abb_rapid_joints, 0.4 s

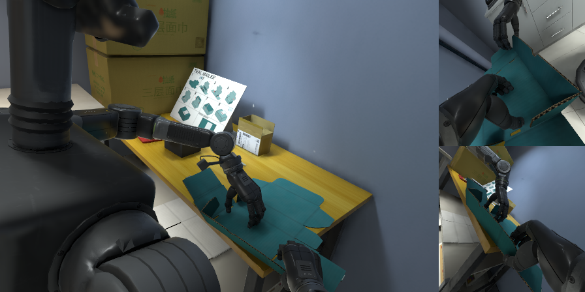R joints -5 29 11 129 70 -50 -35, 428 -207 31, 45 37 -81, 63 51 58, 29, tips 15 25 124, 21 69 125, 4 69 125, -12 70 122, -28 72 109. L joints 87 24 -87 85 99 -55 -36, 508 -17 17, 1 0 -100, -1 100 0, 68, tips 15 -5 125, 21 -88 125, 4 -88 125, -12 -90 121, -28 -91 109. Torso joints 181. Base. Camera -44 -362 549, 70 57 -43, 67 -74 10
T_ROB_R: MoveAbsJ [-5.2,28.9,11.3,128.8,70.3,-49.9,-34.6], vmax, fine, tool0;
T_ROB_R: g_MoveTo 29.4;
T_ROB_R: Set_thumb [15.0,24.5,124.2];
T_ROB_R: Set_index [20.8,69.0,125.2];
T_ROB_R: Set_middle [3.8,68.9,125.2];
T_ROB_R: Set_ring [-12.4,69.6,121.7];
T_ROB_R: Set_little [-27.8,71.9,109.2];
T_ROB_L: MoveAbsJ [86.6,24.4,-86.9,84.9,98.9,-55.0,-36.2], vmax, fine, tool0;
T_ROB_L: g_MoveTo 68.1;
T_ROB_L: Set_thumb [15.3,-5.1,124.6];
T_ROB_L: Set_index [21.0,-88.4,125.5];
T_ROB_L: Set_middle [4.2,-88.0,125.0];
T_ROB_L: Set_ring [-12.1,-89.9,121.3];
T_ROB_L: Set_little [-27.6,-90.8,108.7];
Set_torso [180.6];
Set_base [0.0,0.0,0.0];

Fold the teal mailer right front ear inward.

T_ROB_R: MoveAbsJ [13.2,35.1,2.0,121.7,70.5,-62.6,-27.1], vmax, fine, tool0;
T_ROB_R: g_MoveTo 29.3;
T_ROB_R: Set_thumb [15.1,25.2,124.4];
T_ROB_R: Set_index [20.8,68.3,125.3];
T_ROB_R: Set_ring [-12.4,69.7,121.7];
T_ROB_R: Set_little [-27.7,71.7,109.2];
T_ROB_L: MoveAbsJ [86.5,23.6,-88.0,84.1,98.1,-55.6,-35.5], vmax, fine, tool0;
T_ROB_L: g_MoveTo 72.7;
T_ROB_L: Set_thumb [15.4,-5.6,124.6];
T_ROB_L: Set_index [21.0,-91.8,125.3];
T_ROB_L: Set_middle [3.2,-93.1,127.0];
T_ROB_L: Set_ring [-12.1,-90.5,121.3];
T_ROB_L: Set_little [-27.6,-91.7,108.2];
Set_base [0.0,-0.1,0.0];
